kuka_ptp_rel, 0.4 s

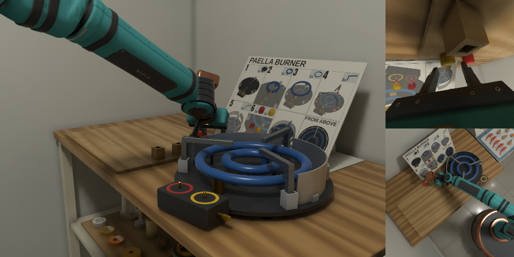R joints -24 16 104 65 23 -80, 822 427 48, 51 61 -60, -77 64 0, 54. Camera 349 -535 327, 37 89 -25, 92 -39 0

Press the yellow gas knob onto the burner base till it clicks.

PTP_REL {A1 -0.01, A2 0.44, A3 0.78, A4 2.79, A5 -0.46, A6 -3.01}
